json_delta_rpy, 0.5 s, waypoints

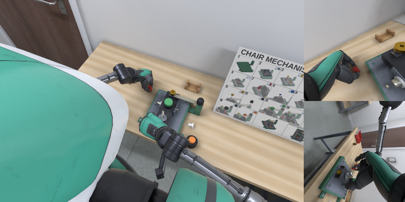R 331 -29 945, 61 1 -79, 0 100 0, 56, tips 15 -1 124, 15 96 125, 6 43 74, -10 40 66, -21 39 60. L 552 98 841, 0 -27 -96, -100 -1 0, 5, tips 15 -30 124, 16 -58 126, 6 -43 69, -10 -40 61, -21 -40 55. Base. Camera 9 -166 1664, 49 23 -84, 41 -91 -1

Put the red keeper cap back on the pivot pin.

{"right": {"rotation": {"roll": -0.1, "pitch": 0.5, "yaw": -0.1}, "thumb": {"thumb_x": -0.5, "thumb_y": -0.9, "thumb_z": -0.4}, "index": {"index_x": 0.2, "index_y": 0.7, "index_z": 0.0}, "middle": {"middle_x": 0.2, "middle_y": 0.1, "middle_z": -0.8}, "ring": {"ring_x": -0.1, "ring_y": -0.1, "ring_z": -0.8}, "little": {"little_x": -0.6, "little_y": 0.1, "little_z": -0.4}}, "left": {"position": {"x": -2.0, "y": -1.5, "z": 23.1}, "grip": 0.00, "thumb": {"thumb_x": 2.0, "thumb_y": -17.3, "thumb_z": -5.0}, "index": {"index_x": 2.6, "index_y": 17.8, "index_z": -7.0}, "middle": {"middle_x": 0.0, "middle_y": 0.0, "middle_z": -5.3}, "ring": {"ring_x": 0.0, "ring_y": -1.0, "ring_z": -3.6}, "little": {"little_x": -0.6, "little_y": -1.4, "little_z": -3.5}}, "base": {"forward": 0.2, "left": -0.3, "turn_left": 0.0}}
